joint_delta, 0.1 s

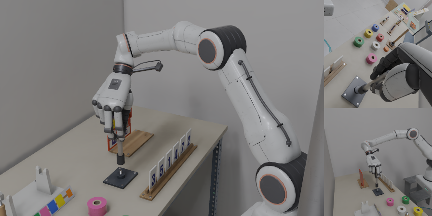R joints 7 35 71 -7 114 -162, 627 35 171, 1 -1 -100, -41 91 -1, 6, tips 21 53 176, 34 79 178, 9 80 178, -15 61 79, -31 59 72. Torso joints 509. Base. Camera -256 761 771, 63 -66 -41, -72 -69 1

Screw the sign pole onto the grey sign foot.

R491514498492510480494t501516495i498492497m499492497r500500500l501500500 B500500500
